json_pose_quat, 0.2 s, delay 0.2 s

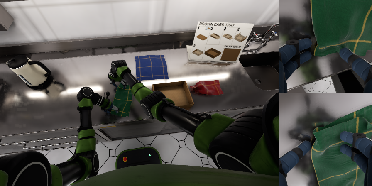R 627 60 26, -7 -19 -98, -33 -92 20, 46, tips 0 -32 145, 12 31 146, -12 31 147. L 435 129 26, -4 -21 -98, -34 -92 21, 45, tips 0 32 146, 12 -30 147, -12 -30 147. Base. Camera 99 -8 847, 48 -7 -88, -15 -99 0
{"right": {"position": [0.627, 0.060, 0.026], "rotation": [0.101, 0.980, -0.172, -0.018], "gripper": 0.046, "thumb": [0.000, -0.032, 0.145], "index": [0.012, 0.031, 0.146], "middle": [-0.012, 0.031, 0.147]}, "left": {"position": [0.435, 0.129, 0.026], "rotation": [0.106, 0.980, -0.171, 0.000], "gripper": 0.045, "thumb": [0.000, 0.032, 0.146], "index": [0.012, -0.030, 0.147], "middle": [-0.012, -0.030, 0.147]}, "base": [0.000, 0.000, 0.000]}

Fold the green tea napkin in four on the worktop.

{"right": {"position": [0.628, 0.065, 0.026], "rotation": [0.069, 0.983, -0.172, -0.013], "gripper": 0.045, "thumb": [0.000, -0.032, 0.146]}, "left": {"position": [0.438, 0.134, 0.026], "rotation": [0.074, 0.982, -0.172, 0.005], "middle": [-0.012, -0.031, 0.147]}}
